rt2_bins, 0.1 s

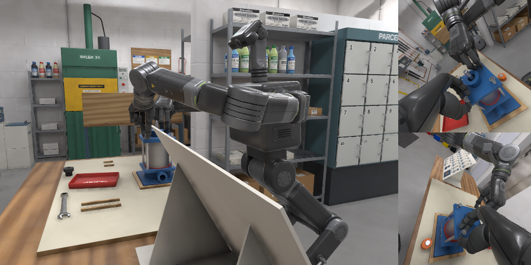R 392 -44 185, 5 8 -100, 48 87 9, 15, tips 14 30 124, 24 61 126, 7 60 125, -10 40 58, -22 40 53. L 480 45 187, -1 -9 -100, 5 99 -10, 14, tips 15 -33 124, 24 -62 125, 5 -62 125, -10 -40 58, -22 -41 53. Base. Camera 647 971 343, -35 -92 -16, -93 36 1

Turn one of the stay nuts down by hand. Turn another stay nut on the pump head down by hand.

0 129 128 128 128 128 159 220 128 128 128 128 129 128 128 129 128 128 128 129 128 128 128 128 128 128 128 128 160 217 128 128 128 128 128 128 128 128 128 128 128 128 128 128 128 128 128 128
